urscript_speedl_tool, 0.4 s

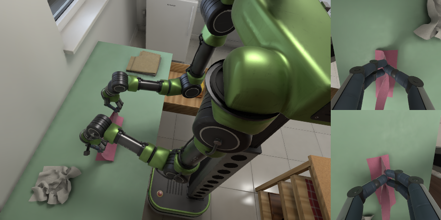R -193 904 623, 10 99 -2, 98 -10 -16, 0, tips 0 -5 142, 12 7 144, -12 7 145. L -241 912 390, 10 99 -1, -99 10 12, 0, tips 0 4 142, 12 -6 145, -12 -8 145. Base. Camera 1190, 8 82 57, 100 -9 0

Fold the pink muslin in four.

speedl(in_tool([0.004, 0.085, 0.000, 0.04, 0.00, 0.00]), a=5) # right
rq_move(255) # right
set_thumb([0.000, 0.000, 0.000]) # right
set_index([0.000, 0.000, 0.000]) # right
set_middle([0.000, 0.000, 0.000]) # right
speedl(in_tool([0.005, -0.104, -0.008, -0.04, 0.00, 0.00]), a=5) # left
rq_move(255) # left
set_thumb([0.000, 0.000, 0.000]) # left
set_index([0.000, 0.000, 0.000]) # left
set_middle([0.000, 0.000, 0.000]) # left
set_base([0.000, 0.000, 0.000])
